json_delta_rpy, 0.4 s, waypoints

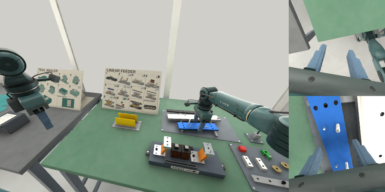R 628 -193 41, 0 0 -100, 99 15 0, 64. L 329 414 233, 1 0 -100, -43 -90 -1, 45. Base. Head 11 31. Camera 117 18 512, 84 17 -52, 20 -98 0

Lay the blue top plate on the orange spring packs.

{"right": {"position": {"x": 0.0, "y": 0.1, "z": -10.8}, "rotation": {"roll": 0.0, "pitch": 0.0, "yaw": 0.2}}, "left": {"position": {"x": 0.2, "y": -0.2, "z": 0.1}}, "base": {"forward": 0.1, "left": 0.0, "turn_left": 0.0}}
